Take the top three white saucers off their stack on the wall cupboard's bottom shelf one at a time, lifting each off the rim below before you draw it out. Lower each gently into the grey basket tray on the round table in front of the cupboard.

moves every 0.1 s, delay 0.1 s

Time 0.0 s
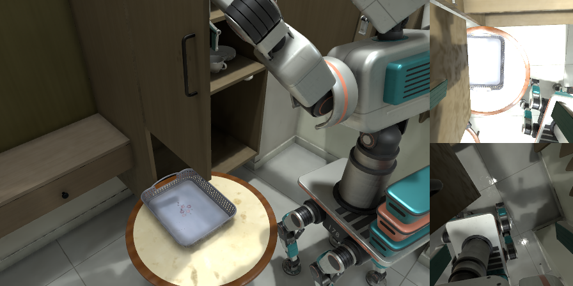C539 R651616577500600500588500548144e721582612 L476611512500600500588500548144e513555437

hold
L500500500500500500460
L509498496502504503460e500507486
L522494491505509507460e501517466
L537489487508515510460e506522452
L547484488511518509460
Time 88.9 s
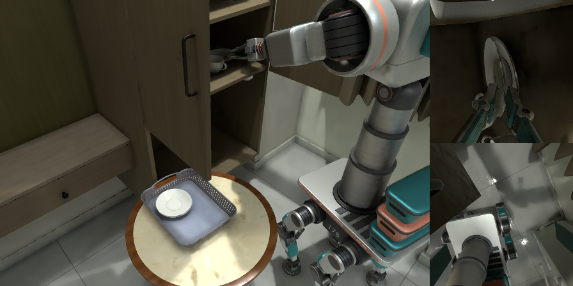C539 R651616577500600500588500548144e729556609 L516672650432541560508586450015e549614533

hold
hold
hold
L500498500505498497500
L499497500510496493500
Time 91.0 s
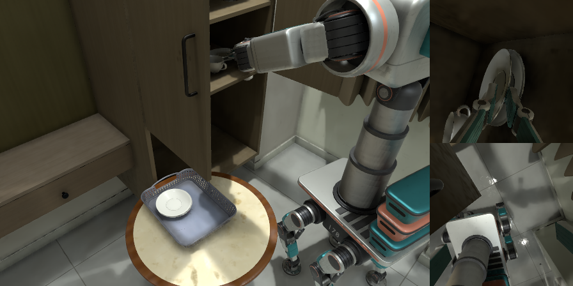C539 R651616577500600500588500548144e729556608 L513672650460540582536590474015e523615519

L500499501493508513500
L500501500491508513500
L501501500490508513500
L501500501491506514500
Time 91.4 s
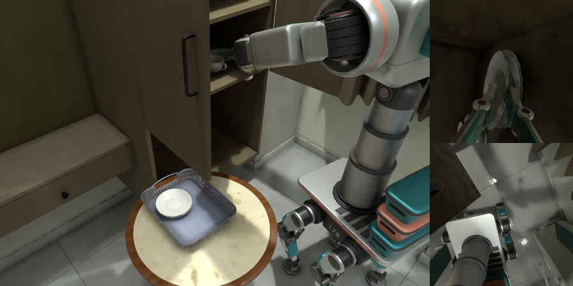C539 R651616577500600500588500548144e729556609 L513671650462541583519591464015e522613519

L502501501492499513500
L502501503493491512500e527498520
L502501504494484510500
L502500504496481507500
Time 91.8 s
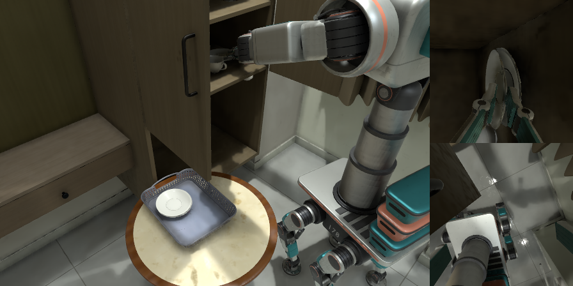C539 R651616577500600500588500548144e729556609 L514672650455542578507589456015e525611523

L501500501500482501500
L500499500505486495500
L499499499508489491500
L499499500509491491500
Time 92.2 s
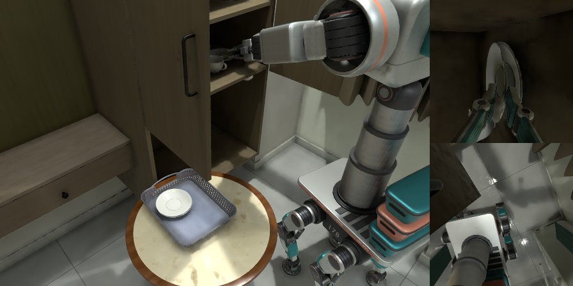C539 R651616577500600500588500548144e729556609 L514672651441542569515590458015e537612529

L500499500507494493500
hold
hold
hold
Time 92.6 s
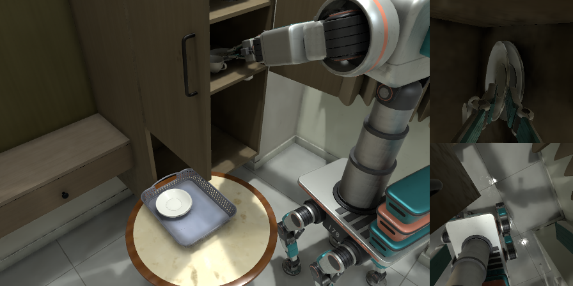C539 R651616577500600500588500548144e729556609 L514671651439542568524591466015e539613530

L500500500
hold
hold
hold
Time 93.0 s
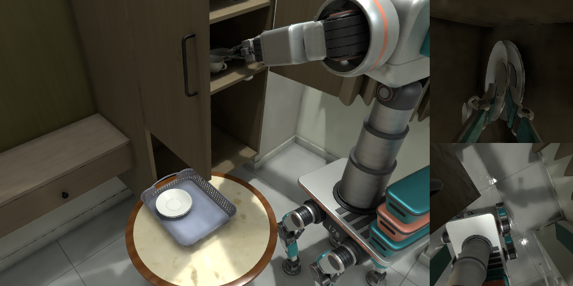C539 R651616577500600500588500548144e729556609 L514671651439542568524591466015e539613530

hold
L501499501
hold
hold
hold
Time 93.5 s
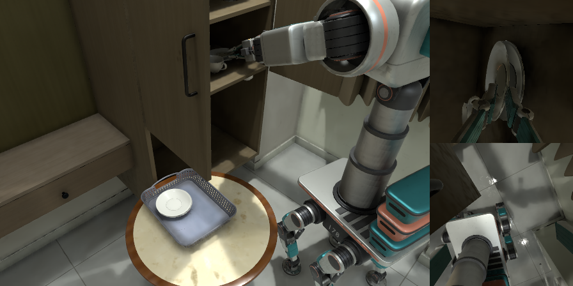C539 R651616577500600500588500548144e729556609 L514671651439542568524591466015e539613530

hold
L500500500500500500485
hold
hold
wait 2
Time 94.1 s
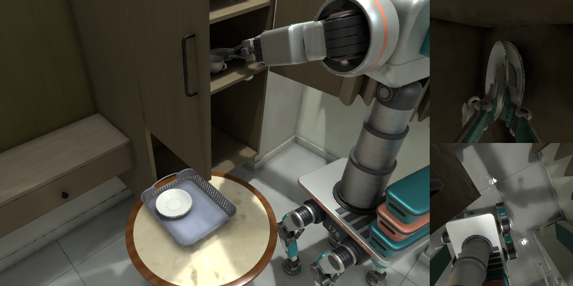C539 R651616577500600500588500548144e729556609 L514671651439542568524591466002e539613530

hold
hold
hold
L500499499501500501500
L500498499503500502500
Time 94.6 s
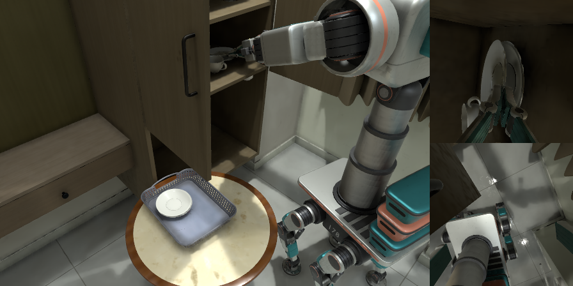C539 R651616577500600500588500548144e729556609 L514671651439542568524591466001e539613530

L500498498506499503500
L501497498508499504500
L502494498510499505500
L503490498511499506500
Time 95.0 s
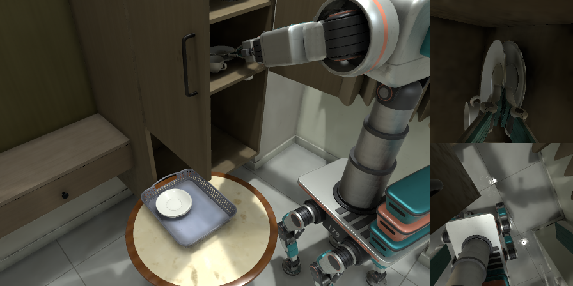C539 R651616577500600500588500548144e729556609 L514671651438537569523593470001e539614529

L503485498510499506500
L503479498508500506500
L502480498506500505500
L501486498
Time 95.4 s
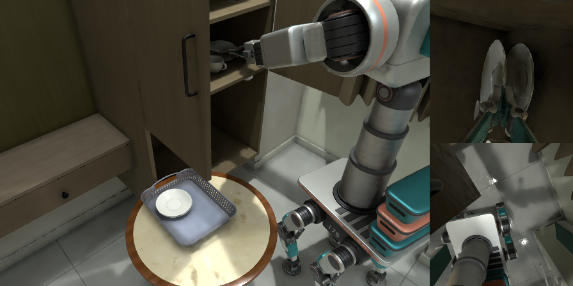C539 R651616577500600500588500548144e729556609 L515667650436526572517597480001e539617528

hold
hold
hold
L500498500
L502489499500499500500e495493501
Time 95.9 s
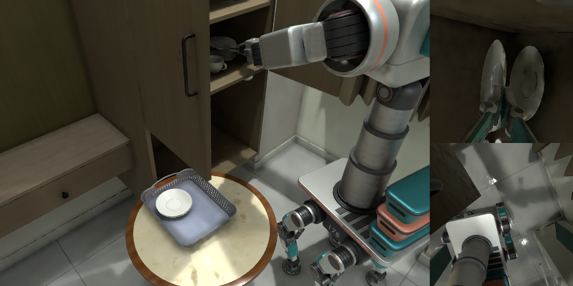C539 R651616577500600500588500548144e729556609 L515664650435522573515597483001e538616527

L505480497499499499500
L507472487497502498500
L509470475496506496500
L512472460496512497500
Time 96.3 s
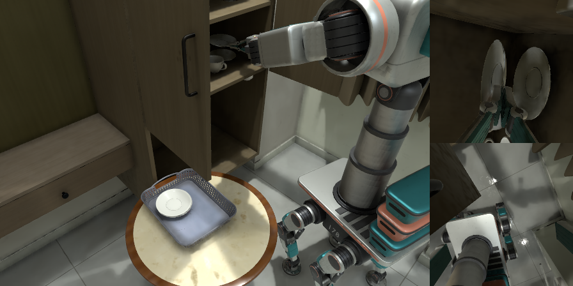C539 R651616577500600500588500548144e729556609 L517659649435524572516597482001e534614527

L517476448498516498500e433491449
L523485439500518501500e438495442
L529494435503518502500e450500443
L533503435505515503500e464508447
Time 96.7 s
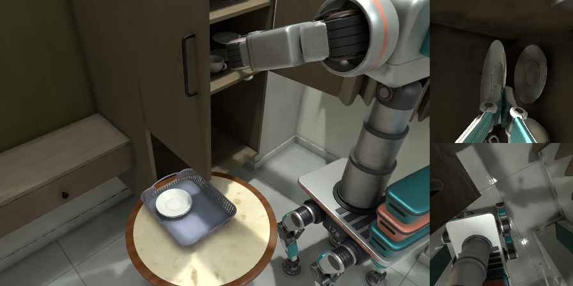C539 R651616577500600500588500548144e729556609 L521651634448529580516596475001e513611512

L536508436506512503500e477515453
L539512438506508503500e488522460
L540515440505504503500e498528466
L540519441505500502500e508535472
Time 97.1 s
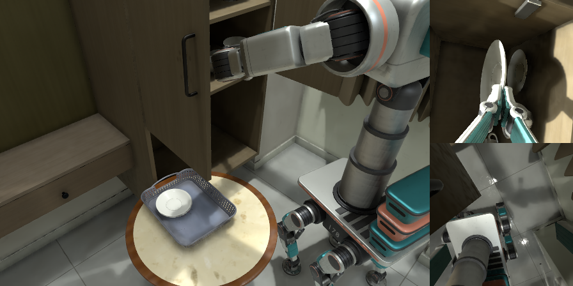C539 R651616577500600500588500548144e729556609 L532653613460524588510597478001e503615496

L539523442503496501500e516541475
L536529442502492501500e526548477
L532533442501488501500e535554476
L525537442501483500500e544558474
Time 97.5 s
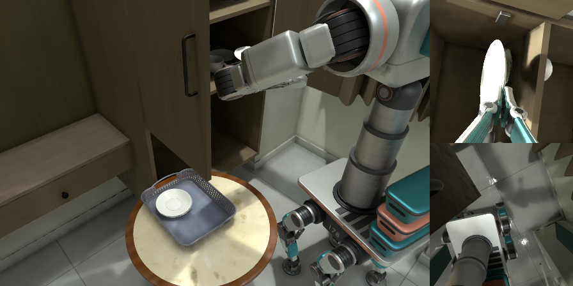C539 R651616577500600500588500548144e729556609 L544659594457520588509598482001e507627488

L517539442500479500500e551558470
L507540443499476499500e552553467
L496540444498475498500e549545464
L485540445497475496500e541535461
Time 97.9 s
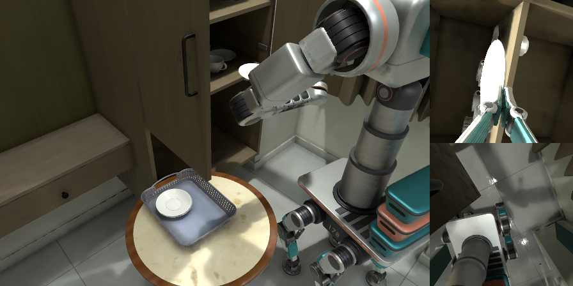C539 R651616577500600500588500548144e729556609 L550671576440521577513598484001e521645478

L475540446495476495500e530525459
L467537446495478494500e519516459
L460534447495480493500e507508458
L456530446495482492500e497501458
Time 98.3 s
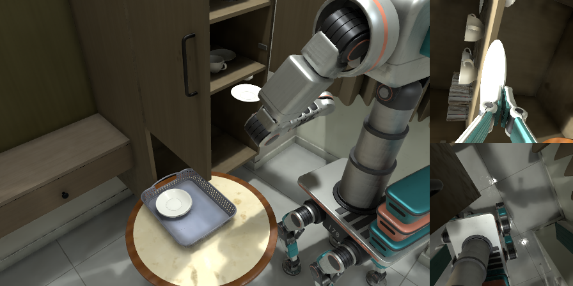C539 R651616577500600500588500548144e729556609 L544684559423528557522596484001e532654466

L454526446496484492500
L454521445497485493500
L455516444497486495500
L456511443498487497500e485486457
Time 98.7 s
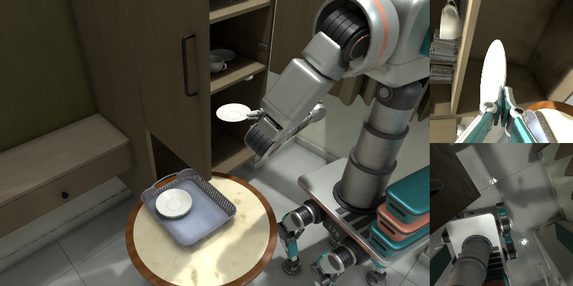C539 R651616577500600500588500548144e729556609 L529693541417538540535592484001e529654452

L456507441499488498500e482483458
L456504440499488499500e481479458
L457502439500489500500e481476457
L458500439500491501500e480471458
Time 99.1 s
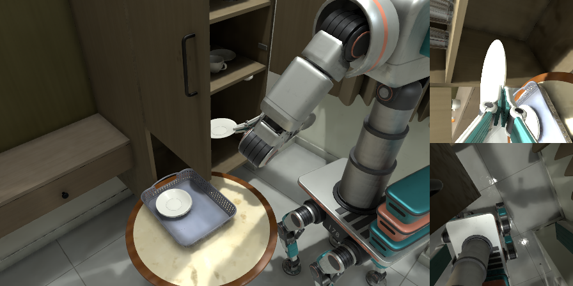C539 R651616577500600500588500548144e729556609 L514697522414542528541591487001e524648437

L458500439500493502500e477466460
L457501440500496503500
L456504442500498504500
L456510444501502505500
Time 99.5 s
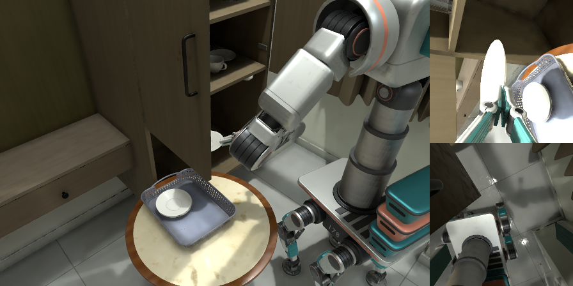C539 R651616577500600500588500548144e729556609 L500697503412542520541591491001e516637424

L456517447501505506500
L457527452502508506500e480467487
L459538459501510506500
L463548467501511505500
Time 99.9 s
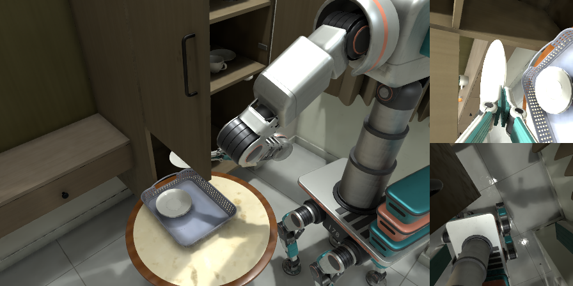C539 R651616577500600500588500548144e729556609 L486702485410536525535593491001e508624416

L469557475500510503500
L476562483499508500500
L482564491498506497500
L486561497498503494500e512527522
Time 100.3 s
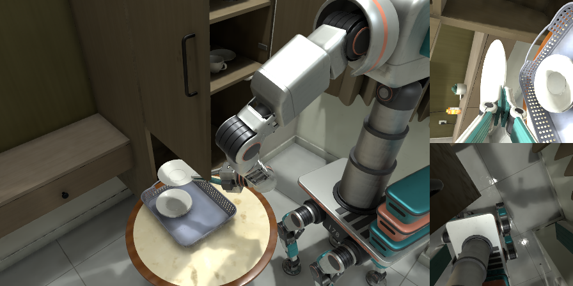C539 R651616577500600500588500548144e729556608 L474719476412532536529595488001e508626417

L490556501497501493500
L492548503497500493500
L494541503497500494500
L495530502498500496500
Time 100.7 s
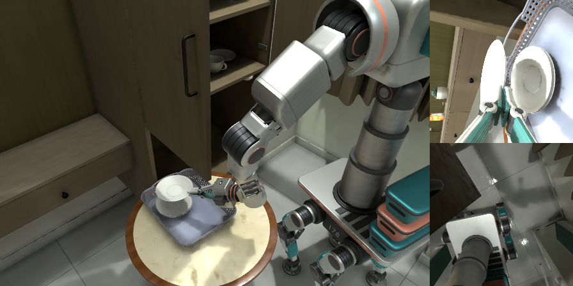C539 R651616577500600500588500548144e729556609 L470738476416538538535592485001e513634424

hold
hold
L500501500
hold
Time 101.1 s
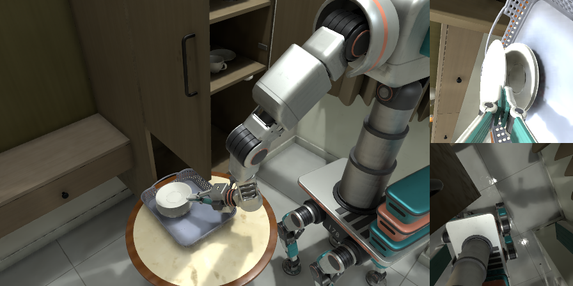C539 R651616577500600500588500548144e729556609 L469746476417542537539591483001e515638427

hold
L500505500499500499500
L500510500498500497500
L499514500498500495500
L499516500498500494500
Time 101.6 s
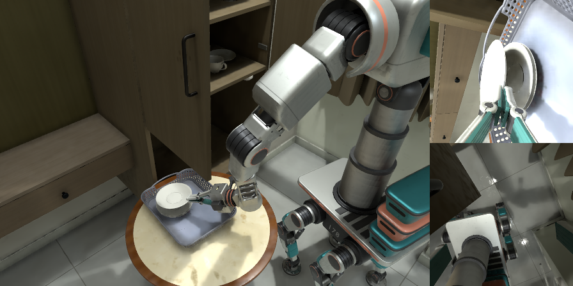C539 R651616577500600500588500548144e729556609 L469747476418544537540590482001e515638428

L500515500498500494500
L501515500497500494500
L502514500497500495500
L502513499498500495500
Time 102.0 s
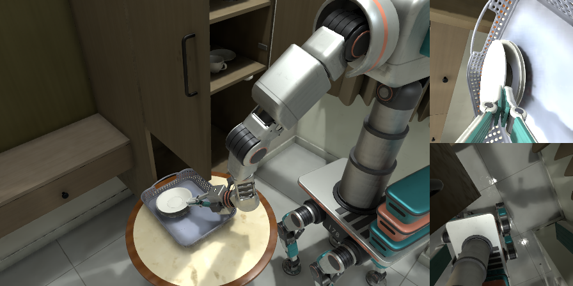C539 R651616577500600500588500548144e729556609 L469753476422551535547586479001e515639430

L503513499498500495500
L502511499498500495500
L502508499498500496500
hold
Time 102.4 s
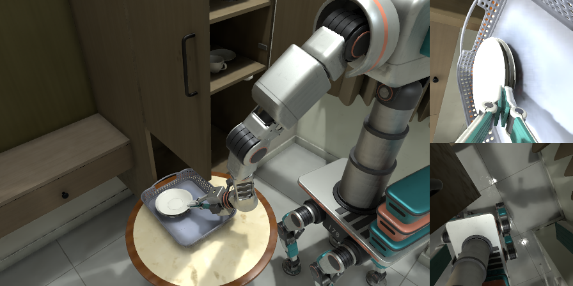C539 R651616577500600500588500548144e729556609 L469757476423555534550584478001e515640431

L501504499
hold
hold
hold
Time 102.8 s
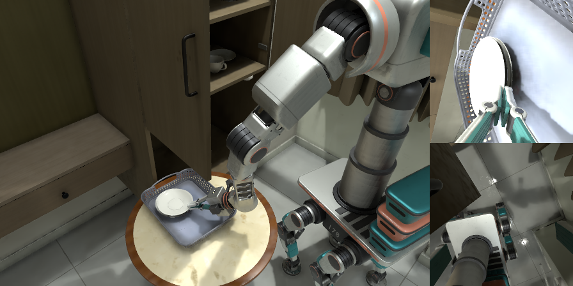C539 R651616577500600500588500548144e729556609 L469757476424555534550583477001e515640431

L501503500499500497514
hold
hold
hold
hold
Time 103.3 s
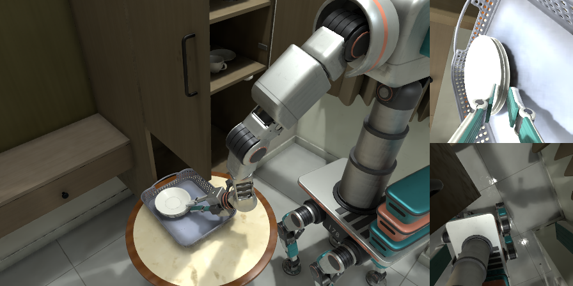C539 R651616577500600500588500548144e729556609 L470758476425557534552582477020e515640431

hold
L502498498
L507494497
L512488494
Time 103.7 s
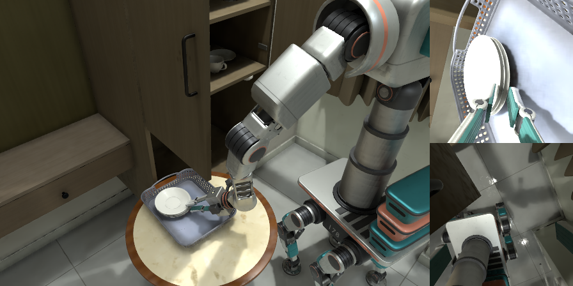C539 R651616577500600500588500548144e729556609 L470758476425557534552582477020e514639431

L517481493e491486487
L520471491e487479482
L522460490e483472478
L523451489e482466474
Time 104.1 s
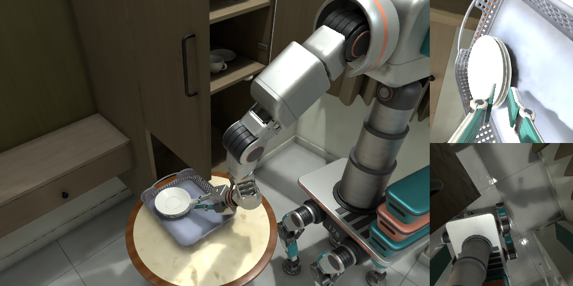C539 R651616577500600500588500548144e729556609 L474752474425558533553582477020e512635427

L523446490e482464475
L522449491500500501500
L519456493
L513468495
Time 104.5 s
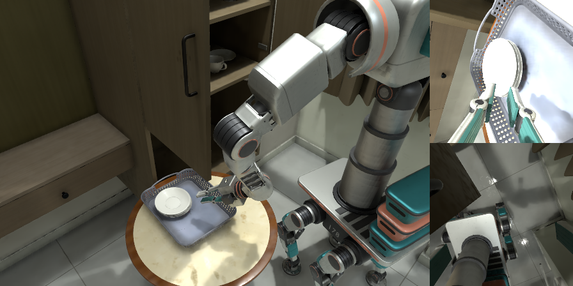C539 R651616577500600500588500548144e729556609 L482736470426558533553581476020e506624419

L508481497
hold
hold
L500500500
